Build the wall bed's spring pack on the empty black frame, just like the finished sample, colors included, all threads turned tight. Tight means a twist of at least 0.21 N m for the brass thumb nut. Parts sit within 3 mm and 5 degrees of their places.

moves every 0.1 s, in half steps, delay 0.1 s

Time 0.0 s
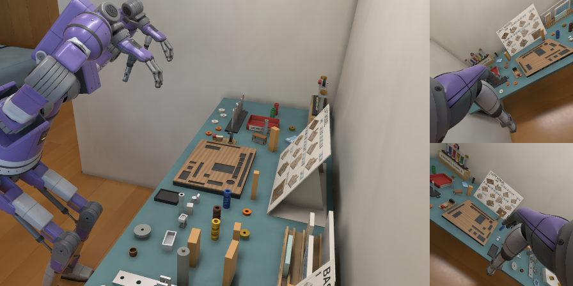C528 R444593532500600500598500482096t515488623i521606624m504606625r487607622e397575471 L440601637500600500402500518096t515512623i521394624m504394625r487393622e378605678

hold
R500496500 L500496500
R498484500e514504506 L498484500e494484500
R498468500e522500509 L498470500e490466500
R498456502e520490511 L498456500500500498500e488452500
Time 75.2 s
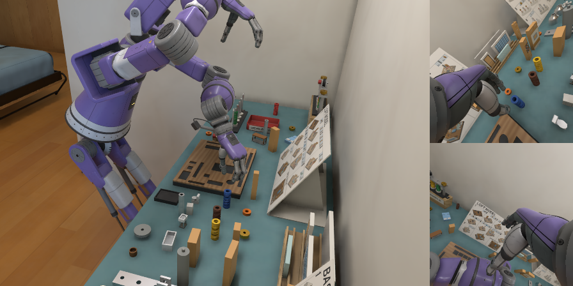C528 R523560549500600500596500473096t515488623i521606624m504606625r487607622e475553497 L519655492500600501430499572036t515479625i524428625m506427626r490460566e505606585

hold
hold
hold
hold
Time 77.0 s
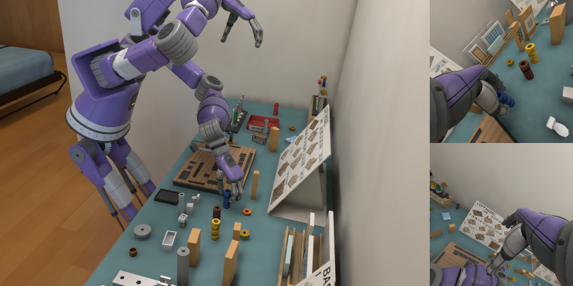C528 R523560549500600500596500473096t515488623i521606624m504606625r487607622e475553497 L519674490500600500430500572036t515479625i524428625m506427626r490460566e499616583

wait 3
L500500500500502500500t500493500i500505500m500506500
L500500500500504500500t500488500i500511500m500512500
L500500500500500500500t500496499i500504500m500504499
Lt501488497i499506499m500506498r500500499
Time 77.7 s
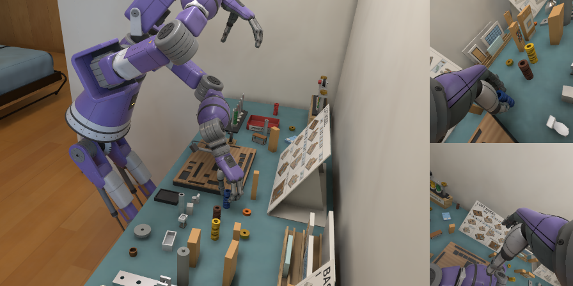C528 R523560549500600500596500473096t515488623i521606624m504606625r487607622e475553497 L519674490500600500431500572020t515471625i524435625m506436626r490460566e499616583

L500500500500498500500t502475490i498511496m499510494r500500497
Lt504461482i497519493m499518492
Lt505463481i497521492m499518491r500500497
Lt505465482m499518492r500500497
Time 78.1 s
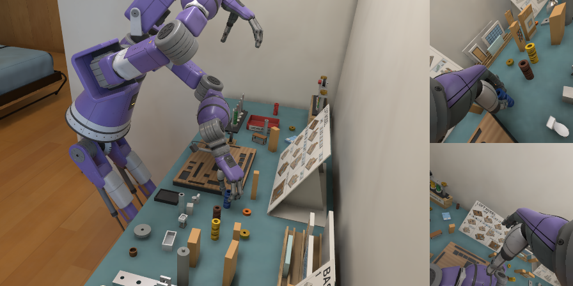C528 R523560549500600500596500473096t515488623i521606624m504606625r487607622e475553497 L519674490500600500430500572015t516465623i524435625m506436624r490460563e499616583

Li496521492m499519491
Lr500500497
L500498500t504467483r500499497
L500492500t503468484m501517492e506490500
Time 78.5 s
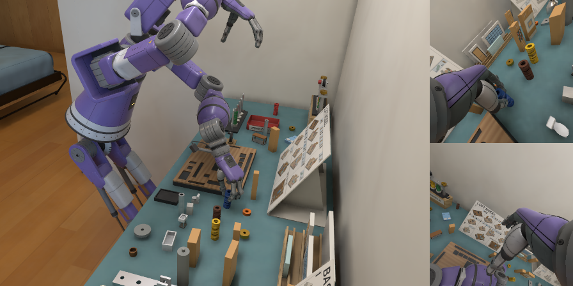C528 R523560549500600500596500473096t515488623i521606624m504606625r487607622e475553497 L519674490500600500430500572014t517465623i523435625m504438624r490459559e499616583

L500480500t502469485r500499497
L500462500t501470485i498520492
L500446502t501471486i498519493m502515493r500499498
L502434510
